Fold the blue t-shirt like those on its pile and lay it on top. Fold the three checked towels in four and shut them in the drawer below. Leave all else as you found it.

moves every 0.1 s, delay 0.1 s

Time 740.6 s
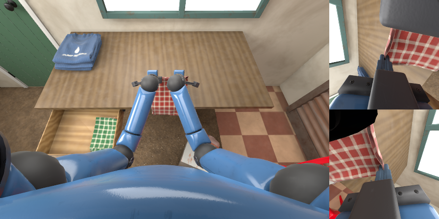C562 R526663392521565573500425567003e542645277 L488662392504566575500575434003e459648277

R500502513501500500500 L499503513501500500500
R500502512501500500500 L500502512
R500502511 L500502511501500500500
R500502511501500500500 L500502510
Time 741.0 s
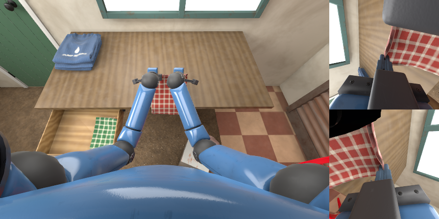C562 R526664397521564574501425566003e541644281 L488664397504565576500576435003e459646280

R500502510 L500501509501500500500
R500501508501499500500 L500501508501500500500
R500500504 L500501505501500500500
R500500501501500500500
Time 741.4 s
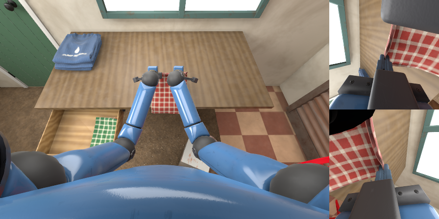C562 R526664401520563575500424565003e541643283 L488664401504564576500576436003e460645283

hold
hold
hold
hold
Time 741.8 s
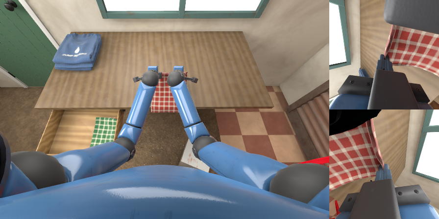C562 R526664401520563575500423564003e541643283 L488664401504564577500577436003e460646283

hold
hold
hold
hold
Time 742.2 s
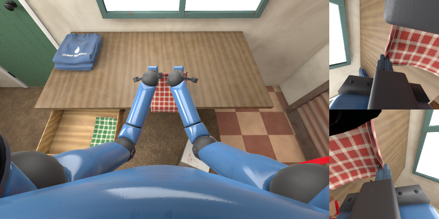C562 R526664401520563575500423564003e541643283 L488664401504564577500577436003e460646283

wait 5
R500499504 L500499504
R500499508 L500499508
R500500508 L500500508
R500500506 L500500506
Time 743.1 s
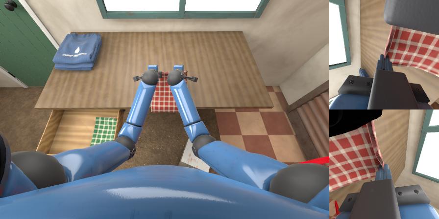C562 R526664403521563575500423564003e541642285 L488664403504564577500577436003e460645285

R500500501499500500500 L500500501499500500500
R500499496497500500500 L500499496498500500500
R500499491497500500500 L500499491497500500500
R500500488496500500500 L500499488496500500500
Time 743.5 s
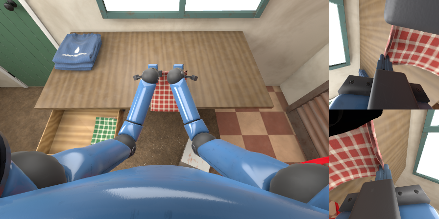C562 R526664403520565573500425566003e541641285 L488664403504566575500575434003e460644285

R500500486496500500500 L500500486496500500500
R500500485496500500500 L500501485496500500500
R500501485496500500500 L500502485496500500500
R500503486496500500500 L500502486496500500500
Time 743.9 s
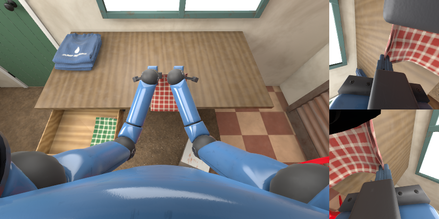C562 R526665397520569569500429571003e541643282 L488665397504570571500571430003e460646282

R499505487496500500500 L500504487496500500500
R500506487497500500500 L500507487496500500500
R500507487497500500500 L500508487497500500500
R500508487 L500508487498500500500
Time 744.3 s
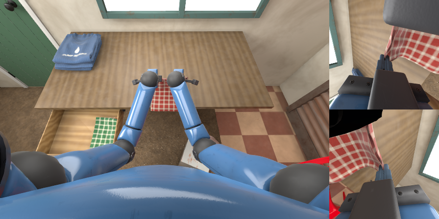C562 R526667391520573566500433574003e542644279 L488667391504574567500567426003e459647279

R500508488 L500508488
R501509488 L500508488501500500500
R500509488501500499500 L500509488
R500510488 L500511488501500500500
